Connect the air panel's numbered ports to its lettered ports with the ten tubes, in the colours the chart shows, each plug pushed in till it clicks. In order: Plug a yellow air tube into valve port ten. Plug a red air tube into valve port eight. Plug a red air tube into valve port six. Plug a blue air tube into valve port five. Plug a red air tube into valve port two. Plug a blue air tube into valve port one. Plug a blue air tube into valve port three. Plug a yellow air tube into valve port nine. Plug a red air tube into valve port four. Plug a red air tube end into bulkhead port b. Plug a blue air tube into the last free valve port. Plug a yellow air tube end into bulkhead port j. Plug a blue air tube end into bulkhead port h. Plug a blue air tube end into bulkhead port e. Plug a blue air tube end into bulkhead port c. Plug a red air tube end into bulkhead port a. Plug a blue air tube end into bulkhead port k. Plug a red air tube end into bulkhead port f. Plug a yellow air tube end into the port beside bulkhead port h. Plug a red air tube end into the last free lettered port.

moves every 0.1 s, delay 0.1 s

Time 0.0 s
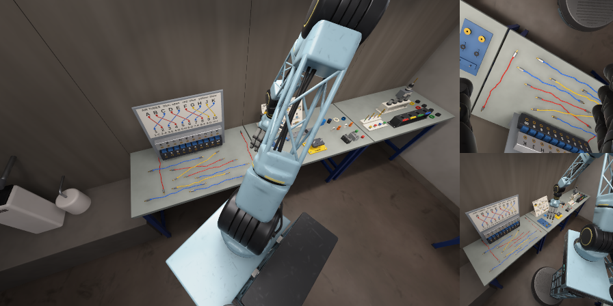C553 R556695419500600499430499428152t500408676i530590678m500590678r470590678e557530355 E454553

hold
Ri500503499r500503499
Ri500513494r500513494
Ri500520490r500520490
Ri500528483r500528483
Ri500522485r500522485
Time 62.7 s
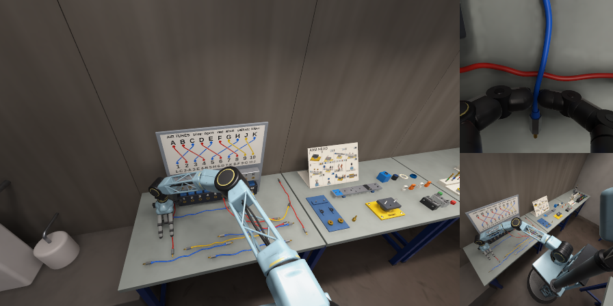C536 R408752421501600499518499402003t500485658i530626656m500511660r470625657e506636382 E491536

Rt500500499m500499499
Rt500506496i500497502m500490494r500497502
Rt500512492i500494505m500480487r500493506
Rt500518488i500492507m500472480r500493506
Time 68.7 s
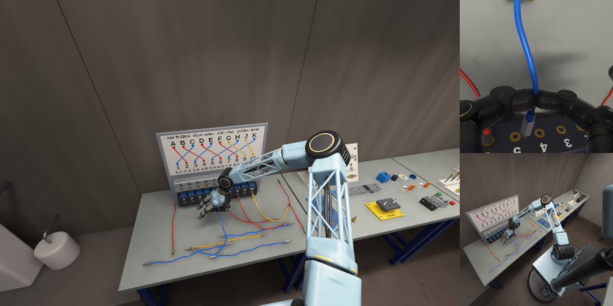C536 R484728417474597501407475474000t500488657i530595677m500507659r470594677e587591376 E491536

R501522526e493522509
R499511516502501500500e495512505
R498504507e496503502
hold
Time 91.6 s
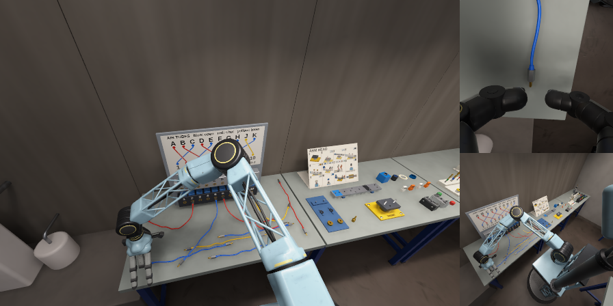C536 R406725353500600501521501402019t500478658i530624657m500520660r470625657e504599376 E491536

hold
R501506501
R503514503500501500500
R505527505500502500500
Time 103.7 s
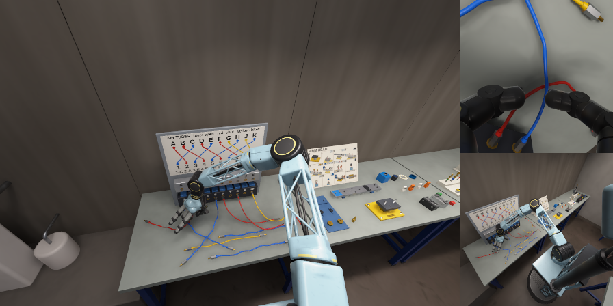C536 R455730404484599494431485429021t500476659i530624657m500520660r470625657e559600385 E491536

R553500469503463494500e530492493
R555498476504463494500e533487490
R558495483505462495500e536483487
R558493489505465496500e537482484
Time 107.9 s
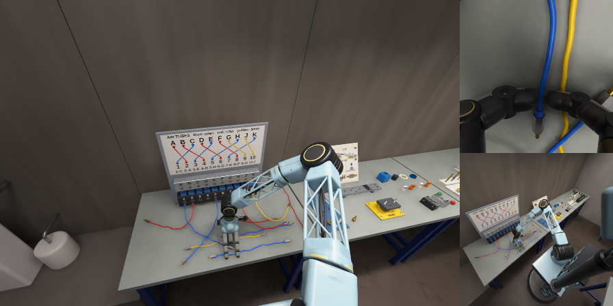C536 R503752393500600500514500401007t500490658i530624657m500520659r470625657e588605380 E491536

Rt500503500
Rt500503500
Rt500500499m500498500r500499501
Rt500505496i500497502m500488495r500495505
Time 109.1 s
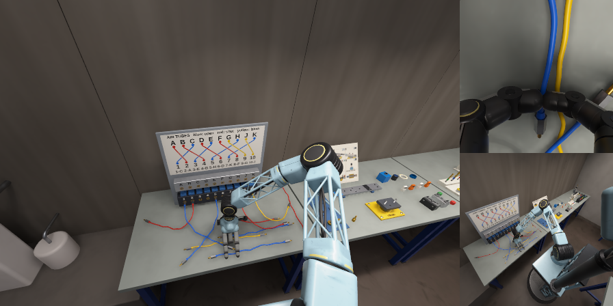C536 R503752393500600499514499401000t500496656i530618662m500514657r470618662e588606380 E491536

Rm500478487
R500501502t500514490i500492506r500492506
R500500502t500514490m500477487
R500496501i500492505r500492506
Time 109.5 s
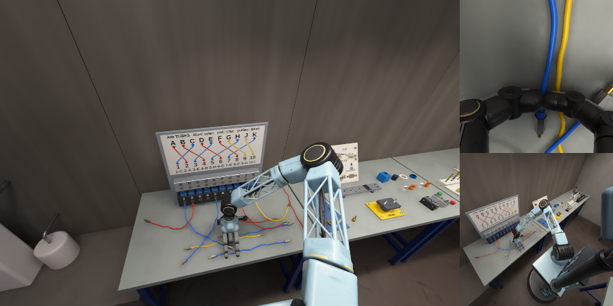C536 R503752393500600498514498401000t500496656i530617664m500515657r470616664e588606380 E491536

R500491501i500492505
R500486501t500515489i500492505m500477486r500492505
R500483500i500492505e502487495
R500483500i500492505r500496502e503488495
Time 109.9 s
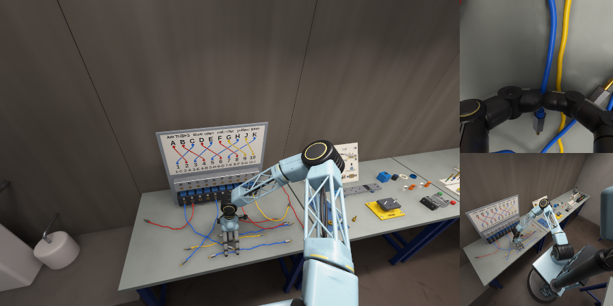C536 R503749393500600500514500401000t500496657i530609669m500514658r470609670e588602379 E491536

R500485500i500492505r500495503e502490496
R500490500i500492504r500494503e500494498
R500496500e500498499
R500499500r500496502
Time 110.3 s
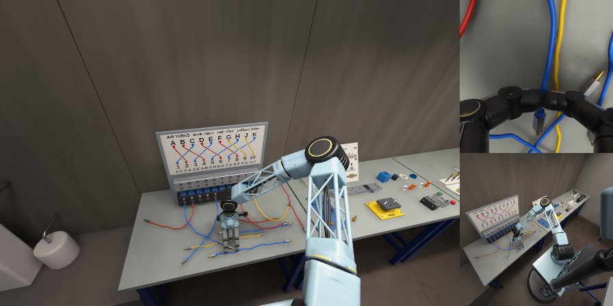C536 R503742393500600501514501401000t500496657i530599675m500514658r470602673e589598377 E491536

Ri500497501r500496502
hold
hold
R499492500r500498500
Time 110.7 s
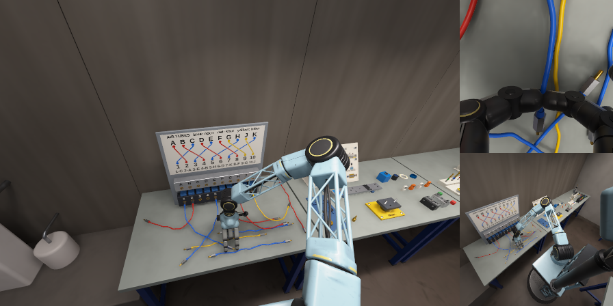C536 R503742393500600501514501401000t500496657i530594676m500514658r470597676e589597377 E491536

R497482499500501500500
R492467497499503500500r500498500e499480493
R487454496499504500500e500473490
R484444495499505500500m500476486e498465486
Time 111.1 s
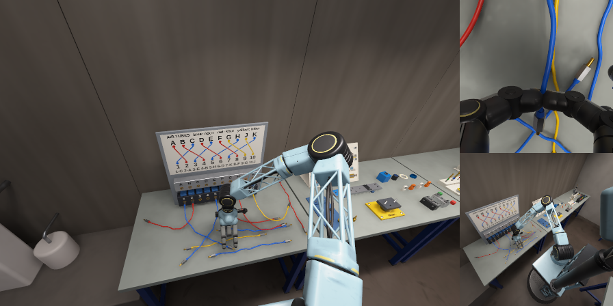C536 R500732392500600501511501401000t500496657i530594676m500514658r470594676e589592375 E491536

R482439494498505500500e497465485
R480437494498506500500e497466484
R479437494498506500500e496467484
R479438493498506500500e495469483
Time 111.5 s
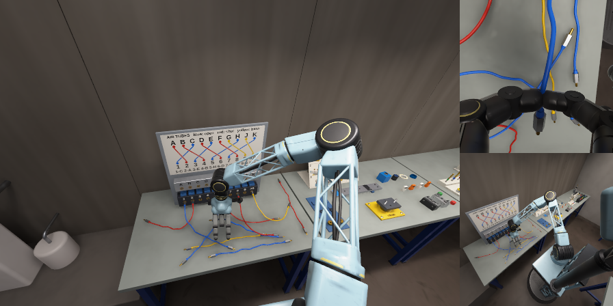C536 R493706390500600499503499400000t500496657i530594676m500514658r470594676e588577369 E491536

R478438493498506501500m500476485e494471483
R477438494497507501500e493472484
R476439494497507500500e490474486
R472441493497508500500e486477488
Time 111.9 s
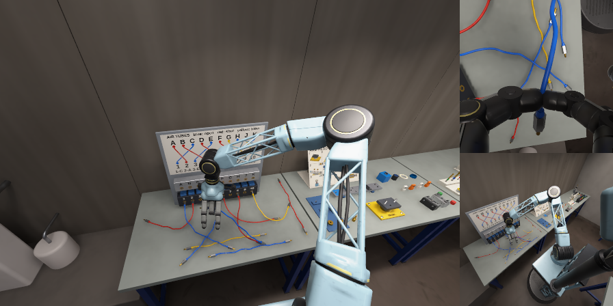C536 R483679387499600497493497400000t500496657i530594676m500514658r470594676e586563361 E491536

R468443492498509501500e482479489
R462447492498511501500
R456451491497512501500
R450458491497514502500
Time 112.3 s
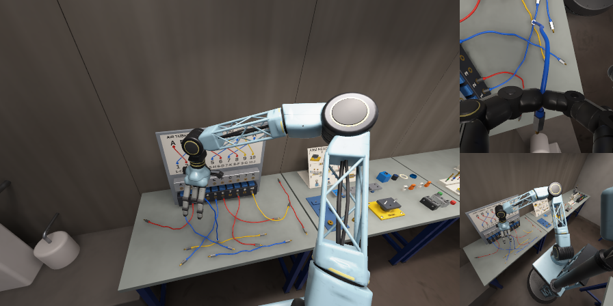C536 R468656384497600495479494402000t500496657i530594676m500514658r470594676e578553356 E491536

R445465491497516502500e461491500
R442475491497517502500e457496504
R438484491497517503500e454498504
R436493492498517503500e452501504
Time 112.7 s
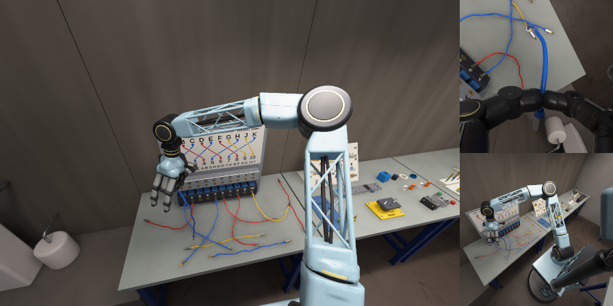C536 R445642380493599492456489411000t500496657i530594676m500514658r470594676e561549356 E491536

R436500491498518503500e450504505
R436508493499519504500e451507505
R438515495499520504500e452510504
R445527499499522504500e457513504
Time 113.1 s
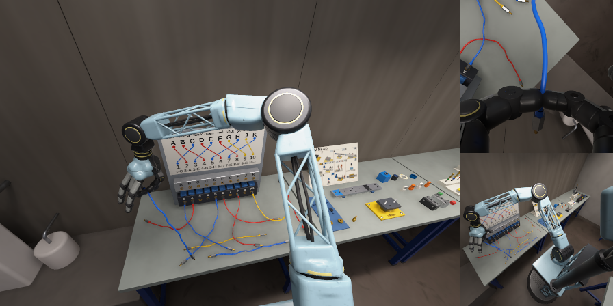C536 R417644376487599492434485426000t500496657i530594676m500514658r470594676e539551358 E491536

R455540505499523505500e465515505
R479551513500521505500e482514507
R503557519500518505500e499512509
R523557522501514504500e513510511
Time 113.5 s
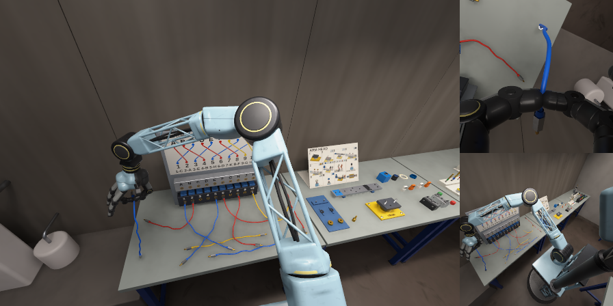C536 R402661379481598495415481451000t500496657i530594676m500514658r470594676e524557360 E491536

R534554523501510503500
R540551523501507502500
R544548523500505502500
R545545522500504501500
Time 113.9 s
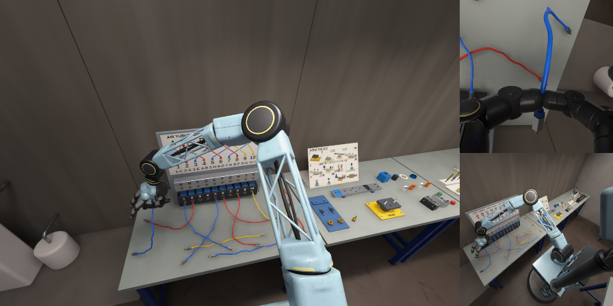C536 R416684389477597499409478463000t500496657i530594676m500514658r470594676e529561365 E491536

R546544522500504501500e526514513
R544544522500504501500e525517513
R544544524501503501500e523518513
R543544524501503500500
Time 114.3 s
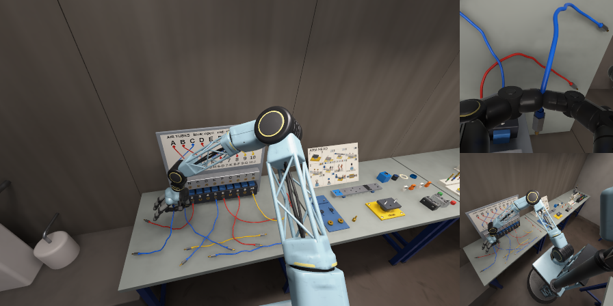C536 R434703398475597500408477469000t500496657i530594676m500514658r470594676e540567370 E491536

R542544525500504500500
R540545528500504501500
R537544531501503501500
R530539531501502500500
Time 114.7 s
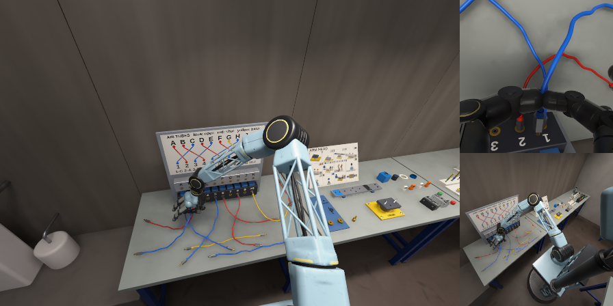C536 R452723410475597501407476474000t500496657i530594676m500514658r470594676e549577376 E491536

R522532528500502500500e513530512
R512522522e509524509
R505513516501501500500e503516506
R500504508e499505502
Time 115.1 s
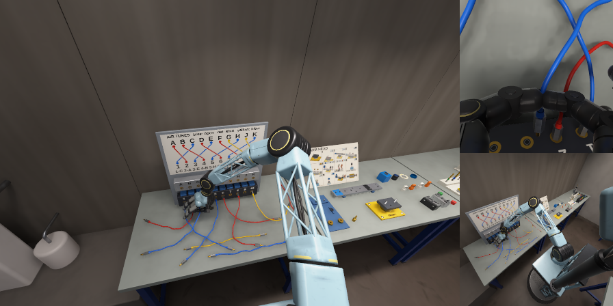C536 R460735421474597502406475476000t500496657i530594676m500514658r470594676e555590381 E491536

R500501502e498500500
hold
hold
hold
R501500504
